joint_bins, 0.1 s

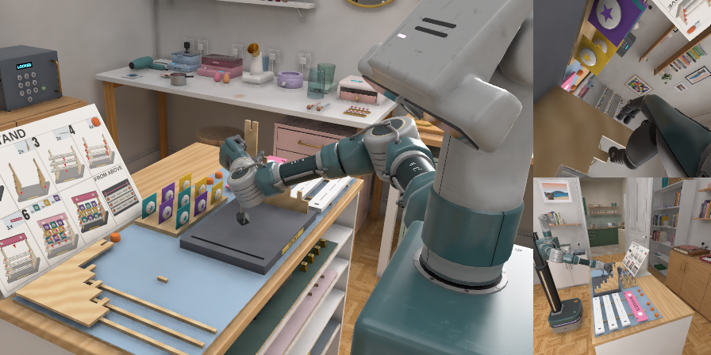R joints 96 65 -122 78 -7 -68 31, 617 -630 166, 0 -100 2, 100 0 6, 48, tips 14 15 124, 24 77 125, 7 78 125, -10 41 61, -22 40 56. Torso joints 623. Base. Camera 36 422 624, 41 -82 -40, -88 -46 4

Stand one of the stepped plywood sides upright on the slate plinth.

129 128 129 130 129 127 126 125 128 128 128 128 128 128 128 128 128 128 128 128 128 128 128 128 128 128 128
